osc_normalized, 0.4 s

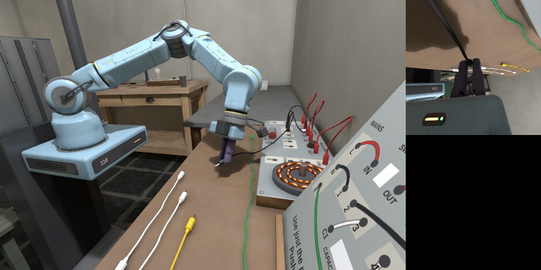R 591 -35 59, -17 -33 -93, 75 -66 10, 11. Base. Camera 693 -494 304, -31 88 -35, 95 31 -7

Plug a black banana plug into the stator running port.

[0.178, 0.069, 0.105, 0.202, -0.374, -0.198, 1.00, 0.000, 0.000, 0.000]
